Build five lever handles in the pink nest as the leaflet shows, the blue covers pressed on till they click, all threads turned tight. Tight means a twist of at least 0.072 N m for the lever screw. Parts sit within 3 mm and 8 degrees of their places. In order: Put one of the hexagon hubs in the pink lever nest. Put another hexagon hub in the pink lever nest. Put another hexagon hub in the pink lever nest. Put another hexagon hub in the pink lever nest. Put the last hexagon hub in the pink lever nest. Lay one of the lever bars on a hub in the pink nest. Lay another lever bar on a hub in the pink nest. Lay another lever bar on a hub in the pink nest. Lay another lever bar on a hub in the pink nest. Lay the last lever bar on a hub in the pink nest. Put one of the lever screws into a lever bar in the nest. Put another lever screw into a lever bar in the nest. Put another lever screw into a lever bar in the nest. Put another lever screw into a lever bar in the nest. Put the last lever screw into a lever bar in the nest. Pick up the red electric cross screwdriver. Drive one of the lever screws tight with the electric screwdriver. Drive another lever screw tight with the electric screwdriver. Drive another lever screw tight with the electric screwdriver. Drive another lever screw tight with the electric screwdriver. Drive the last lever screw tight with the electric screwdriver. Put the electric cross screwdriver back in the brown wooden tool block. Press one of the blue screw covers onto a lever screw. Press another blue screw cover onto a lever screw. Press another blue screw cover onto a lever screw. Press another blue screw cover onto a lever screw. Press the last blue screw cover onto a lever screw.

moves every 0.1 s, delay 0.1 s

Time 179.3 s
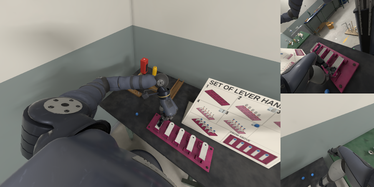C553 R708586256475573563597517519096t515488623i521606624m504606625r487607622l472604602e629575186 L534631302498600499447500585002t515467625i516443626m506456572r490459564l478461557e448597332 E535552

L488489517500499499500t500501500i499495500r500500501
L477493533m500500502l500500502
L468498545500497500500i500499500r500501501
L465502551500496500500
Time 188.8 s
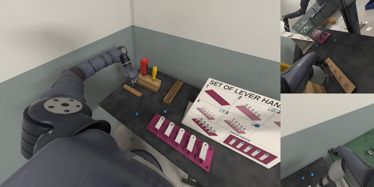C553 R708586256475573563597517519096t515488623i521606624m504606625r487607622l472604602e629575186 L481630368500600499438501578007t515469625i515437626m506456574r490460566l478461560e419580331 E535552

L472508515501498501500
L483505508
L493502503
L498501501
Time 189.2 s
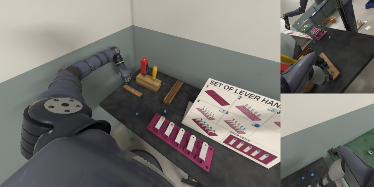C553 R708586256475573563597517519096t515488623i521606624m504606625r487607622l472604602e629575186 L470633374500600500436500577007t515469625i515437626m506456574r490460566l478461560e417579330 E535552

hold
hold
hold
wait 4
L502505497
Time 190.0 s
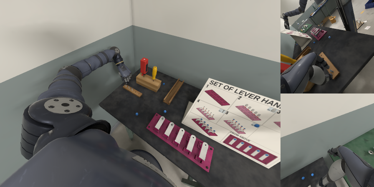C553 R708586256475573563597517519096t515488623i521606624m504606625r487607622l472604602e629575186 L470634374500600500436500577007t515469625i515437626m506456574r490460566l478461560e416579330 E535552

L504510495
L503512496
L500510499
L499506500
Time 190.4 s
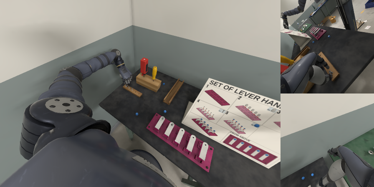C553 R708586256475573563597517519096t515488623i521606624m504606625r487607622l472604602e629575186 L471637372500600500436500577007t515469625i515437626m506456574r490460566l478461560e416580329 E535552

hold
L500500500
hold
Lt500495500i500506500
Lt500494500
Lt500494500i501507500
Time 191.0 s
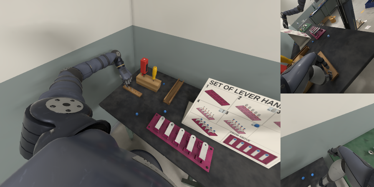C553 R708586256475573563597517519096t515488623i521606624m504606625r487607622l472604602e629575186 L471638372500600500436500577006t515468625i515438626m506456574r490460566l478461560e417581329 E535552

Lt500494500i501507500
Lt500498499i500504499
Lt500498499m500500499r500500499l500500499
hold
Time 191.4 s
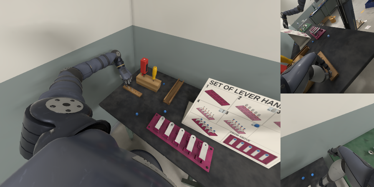C553 R708586256475573563597517519096t515488623i521606624m504606625r487607622l472604602e629575186 L471638372500600500436500577000t515464625i516444627m506456574r490460566l478461560e417580329 E535552

Lt501497499m500500498r500500498l501500498
hold
hold
L500494500
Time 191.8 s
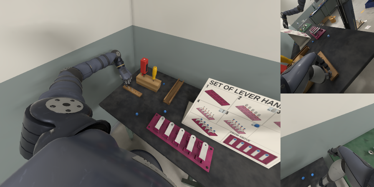C553 R708586256475573563597517519096t515488623i521606624m504606625r487607622l472604602e629575186 L471638372500600500436500577000t515464625i516444626m506456572r491460564l479461558e417580329 E535552

L501487499500501500500
L507479496500503500500
L516474491500505500500
L531474482500507500500
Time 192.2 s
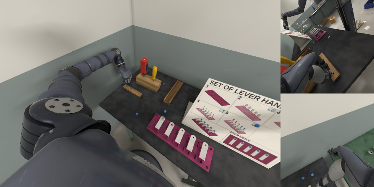C553 R708586256475573563597517519096t515488623i521606624m504606625r487607622l472604602e629575186 L472633372500600500437500578000t515464625i516444626m506456572r491460564l479461558e417579329 E535552

L542477475499509499500
L545482472499509500500
L543486471500508500500e519502509
L540490471500507500500
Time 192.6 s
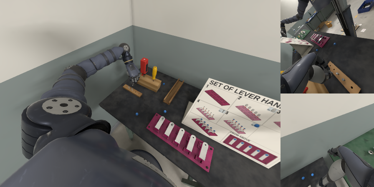C553 R708586257475573563597517519096t515488623i521606624m504606625r487607622l472604602e629575186 L488623362500600500447500585000t515464625i516444626m506456572r491460564l479461558e422580332 E535552

L537493472500506499500
L538495470499506499500
L540495467499506500500
L542496463500505500500
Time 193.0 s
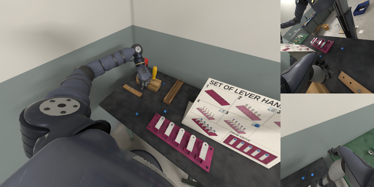C553 R708585257475573563597517519096t515488623i521606624m504606625r487607622l472604602e629575186 L505620350500600500456500590000t515464625i516444626m506456572r491460564l479461558e431582335 E535552

L544497460500505499500
L543498457500505499500e533508503
L541499455500504500500e534507502
L540501454500503499500e535509500
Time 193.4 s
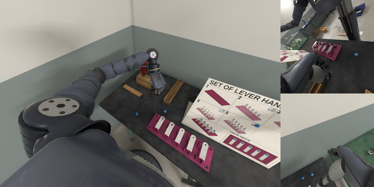C553 R708586256475573563597517519096t515488623i521606624m504606625r487607622l472604602e629575186 L524619333500600500463500593000t515464625i516444626m506456572r491460564l479461558e445586337 E535552

L539503453499502499500e536511497
L537504452499502499500
L535505451
L532507449500501499500
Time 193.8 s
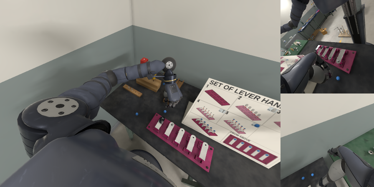C553 R708586256475573563597517519096t515488623i521606624m504606625r487607622l472604602e629575186 L541620313501600500467500594000t515464625i516444626m506456572r491460564l479461558e460590336 E535552

L530508450500502500500
L525509455500502500500
L520509462500502499500
L513507473
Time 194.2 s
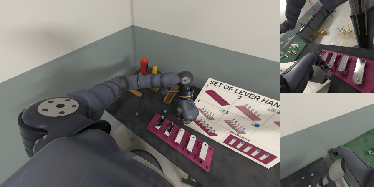C553 R708586257475573563597517519096t515488623i521606624m504606625r487607622l472604602e629575186 L554623292500600500469500595000t515464625i516444626m506456572r491460564l479461558e476595332 E535552

L507505484500501499500
L503503493
hold
hold
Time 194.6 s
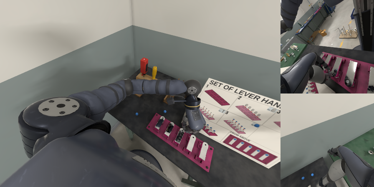C553 R708586256475573563597517519096t515488623i521606624m504606625r487607622l472604602e629575186 L559625284501600500471500596000t515464625i516444626m506456572r491460564l479461558e481597329 E535552

hold
hold
hold
L499500501
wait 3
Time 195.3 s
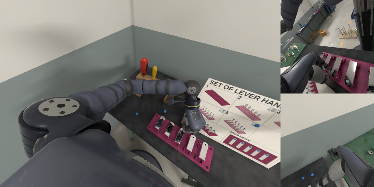C553 R708586257475573563597517519096t515488623i521606624m504606625r487607622l472604602e629575186 L558626284501600500471501596000t515464625i516444626m506456572r491460564l479461558e481597329 E535552

L500501501497500500500
L499502501495500500500
L499502501496500500500
L500502501
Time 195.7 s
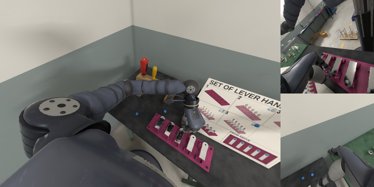C553 R708586257475573563597517519096t515488623i521606624m504606625r487607622l472604602e629575186 L558626284501600495471505596000t515464625i516444626m506456572r491460564l479461558e480598328 E535552

L500503500
L500504499
L500505500
L500506500
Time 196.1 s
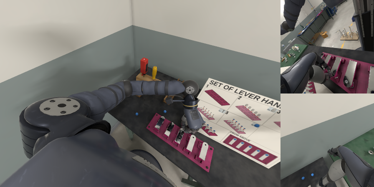C553 R708586257475573563597517519096t515488623i521606624m504606625r487607622l472604602e629575186 L558628284501600495471505596000t515464625i516444626m506456572r491460564l479461558e480599328 E535552

L500506500
L499506500
L499506500
L500506500
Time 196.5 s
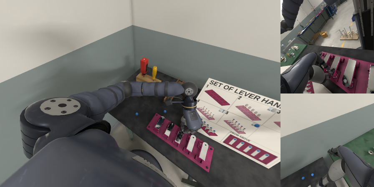C553 R708586256475573563597517519096t515488623i521606624m504606625r487607622l472604602e629575186 L558630284501600495471505596000t515464625i516444626m506456572r491460564l479461558e479600328 E535552

hold
hold
hold
Lt500499500i500501500
L499499500t500501500i500501500
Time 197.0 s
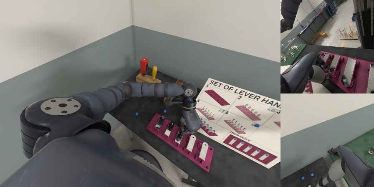C553 R708586256475573563597517519096t515488623i521606624m504606625r487607622l472604602e629575186 L558632284501600495471505596000t515464625i516444626m506456572r491460564l479461558e479601327 E535552

L499498500t500502500i500499500
L500497500t500503500i500497500
L500493500t500504500i499495500
L498489502t500504500i499493500m500500501r500500501l500500501
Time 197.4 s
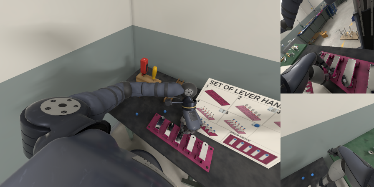C553 R708586256475573563597517519096t515488623i521606624m504606625r487607622l472604602e629575186 L558631284501600495471505596003t515467625i516442626m506456572r491460564l479461558e479600327 E535552

L489486513500499500500t500502500i499496500
L479487526500498500500i500498499m500500502r500500502e476490514
L469491537500497500500l500500501
L464496544501497500500
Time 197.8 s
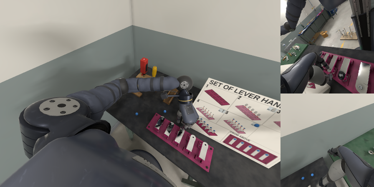C553 R708586257475573563597517519096t515488623i521606624m504606625r487607622l472604602e629574186 L552625292502600495469505595008t515470625i515438626m506456573r491460565l479461559e474597331 E535552

L462499547501497501500
L462500547501497501500
L462501546501496501500
L461502546501495501500
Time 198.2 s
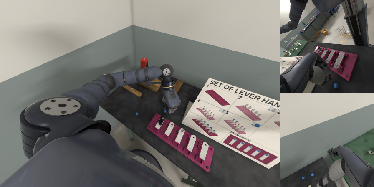C553 R708585256475573563597517519096t515488623i521606624m504606625r487607622l472604602e629574186 L536624312502600497464504593008t515470625i515437625m506456574r491460566l479461559e455594335 E535552

L461502546501495501500
L461503546501494500500
L460504545501493501500e465486497
L460504545501492501500e466485496
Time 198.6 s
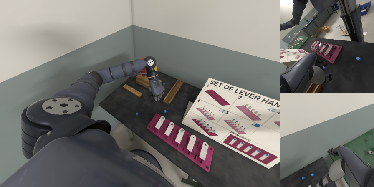C553 R708585256475573563597517519096t515488623i521606624m504606625r487607622l472604602e629574186 L519626331502600498456503590008t515470625i515437625m506456574r491460566l479461559e438589334 E535552

L460505543501491501500e470487495
L460506541501491501500e474490494
L460507540501492501500e478490494
L460509537501492501500
